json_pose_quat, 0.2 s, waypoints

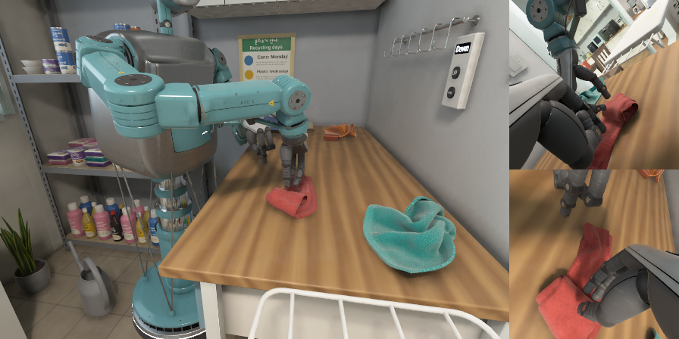R 524 -123 902, -1 -23 -97, 6 97 -23, 14, tips 15 33 124, 21 61 125, 4 62 125. L 423 -50 925, 35 -24 -91, -75 50 -42, 0, tips 21 -44 80, 17 -47 124, 6 -43 75. Base. Camera 707 -697 1163, -41 84 -36, 90 43 -2
{"right": {"position": [0.524, -0.123, 0.902], "rotation": [0.001, 0.029, 0.993, -0.117], "gripper": 0.014, "thumb": [0.015, 0.033, 0.124], "index": [0.021, 0.061, 0.125], "middle": [0.004, 0.062, 0.125]}, "left": {"position": [0.423, -0.050, 0.925], "rotation": [0.101, -0.461, 0.861, -0.192], "gripper": 0.000, "thumb": [0.021, -0.044, 0.080], "index": [0.017, -0.047, 0.124], "middle": [0.006, -0.043, 0.075]}, "base": [0.000, 0.000, 0.000]}

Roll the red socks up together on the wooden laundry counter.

{"right": {"position": [0.523, -0.134, 0.904], "rotation": [0.006, 0.054, 0.997, -0.061], "gripper": 0.043, "thumb": [0.015, 0.017, 0.124], "index": [0.021, 0.077, 0.125], "middle": [0.004, 0.076, 0.125]}, "left": {"thumb": [0.021, -0.045, 0.080], "index": [0.016, -0.048, 0.125]}}
